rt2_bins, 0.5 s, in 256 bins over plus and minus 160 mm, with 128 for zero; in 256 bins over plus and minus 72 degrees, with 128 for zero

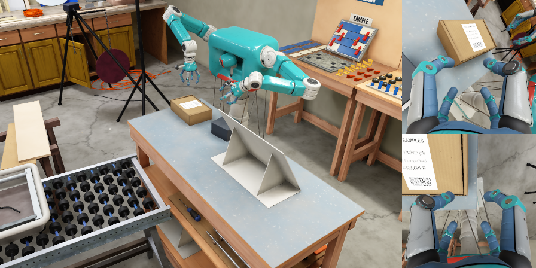R 387 -63 157, 0 0 -100, -81 -59 0, 67, tips 0 -40 123, 40 0 123, 0 40 123, -40 0 123. L 386 237 168, 29 -74 -61, 15 -59 79, 66, tips 0 40 123, 40 0 123, 0 -40 123, -39 0 123. Base. Camera 1669 1507 1067, -55 -63 -54, -75 66 0

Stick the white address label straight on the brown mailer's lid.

1 128 128 128 128 128 128 121 128 128 128 128 128 128 128 128 128 128 128 128 128 128 128 128 128 128 121 128 128 128 128 128 128 128 128 128 128 128 128 128 128 128
